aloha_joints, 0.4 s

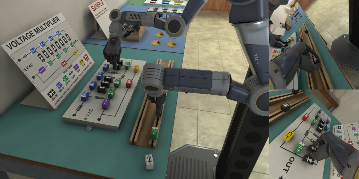R joints -10 37 29 52 18 -94 -102, 521 -134 42, -1 -2 -100, 1 100 -2, 10, tips 15 27 124, 16 60 126, 7 45 63, -10 43 56, -22 41 51. L joints -25 -19 30 106 46 -92 -93, 261 151 41, 0 -1 -100, 0 100 -1, 22, tips 15 -21 124, 15 -73 125, 6 -43 74, -10 -40 66, -21 -39 59. Torso joints 667. Base. Camera 199 811 583, 19 -80 -57, -97 -23 0
[-0.436, -0.323, 0.526, 1.857, 0.810, -1.614, -1.623, 0.23, 0.015, -0.021, 0.124, 0.015, -0.073, 0.125, 0.006, -0.043, 0.074, -0.010, -0.040, 0.066, -0.021, -0.039, 0.059, -0.178, 0.645, 0.513, 0.914, 0.308, -1.639, -1.786, 0.10, 0.015, 0.027, 0.124, 0.016, 0.060, 0.126, 0.007, 0.045, 0.063, -0.010, 0.043, 0.056, -0.022, 0.041, 0.051, 0.667, 0.000, 0.000, 0.000]

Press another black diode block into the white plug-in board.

[-0.433, -0.330, 0.522, 1.853, 0.812, -1.602, -1.624, 0.20, 0.015, -0.024, 0.124, 0.015, -0.069, 0.125, 0.006, -0.043, 0.074, -0.010, -0.040, 0.066, -0.021, -0.039, 0.059, -0.237, 0.581, 0.541, 1.124, 0.342, -1.720, -1.661, 0.25, 0.015, 0.019, 0.124, 0.015, 0.073, 0.125, 0.007, 0.044, 0.068, -0.010, 0.041, 0.059, -0.021, 0.040, 0.055, 0.667, 0.000, 0.000, 0.000]
